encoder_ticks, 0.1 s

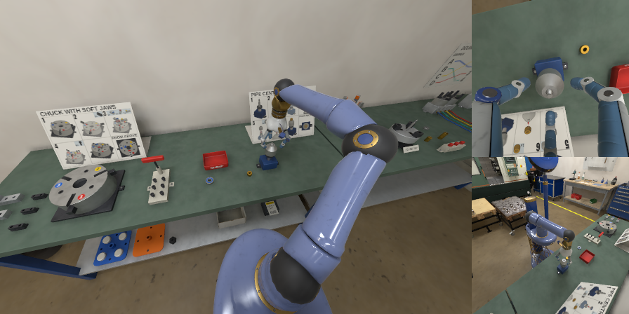R joints 51 47 73 81 -45 84 -36, 560 -80 167, 0 0 -100, 55 84 0, 73, tips 0 -45 147, 39 22 147, -38 22 147. Torso joints 463. Base. Head -5 47. Camera 19 144 667, 68 -6 -73, -9 -100 0
2623,2580,2878,2968,1541,3003,1640,73,0,-45,147,39,22,147,-38,22,147,463,0,0,2048,1988,2584

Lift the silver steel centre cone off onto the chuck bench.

2626,2595,2854,3013,1524,2946,1756,73,0,-45,147,38,22,147,-39,23,147,463,0,0,2048,1988,2584
